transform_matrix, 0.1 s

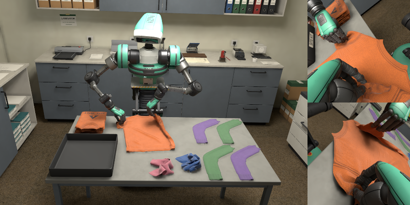R 365 -216 16, 1 0 -100, 10 100 0, 0, tips 17 45 121, 22 59 126, 4 56 125, -12 51 122, -28 53 110. L 349 34 79, -2 23 -97, -8 97 23, 0, tips 19 -45 122, 27 -57 127, 4 -52 124, -12 -48 122, -28 -50 110. Base. Camera 2068 -86 1012, -90 6 -44, 5 100 3
right matrix: -0.995 0.098 0.006 0.365 0.098 0.995 0.001 -0.216 -0.005 0.001 -1.000 0.016; gripper: 0.000; thumb: 0.017 0.045 0.121; index: 0.022 0.059 0.126; middle: 0.004 0.056 0.125; ring: -0.012 0.051 0.122; little: -0.028 0.053 0.110
left matrix: -0.997 -0.080 -0.018 0.349 -0.082 0.969 0.233 0.034 -0.002 0.234 -0.972 0.079; gripper: 0.000; thumb: 0.019 -0.045 0.122; index: 0.027 -0.057 0.127; middle: 0.004 -0.052 0.124; ring: -0.012 -0.048 0.122; little: -0.028 -0.050 0.110
base: 0.000 0.000 0.000

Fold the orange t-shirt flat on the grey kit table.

right matrix: -0.995 0.098 0.005 0.365 0.098 0.995 0.001 -0.216 -0.005 0.001 -1.000 0.016; thumb: 0.019 0.066 0.111; index: 0.020 0.041 0.119; middle: 0.005 0.049 0.121
left matrix: -0.997 -0.080 -0.021 0.351 -0.082 0.954 0.288 0.019 -0.003 0.289 -0.957 0.066; thumb: 0.019 -0.069 0.110; index: 0.020 -0.038 0.118; middle: 0.005 -0.047 0.121; little: -0.028 -0.051 0.109
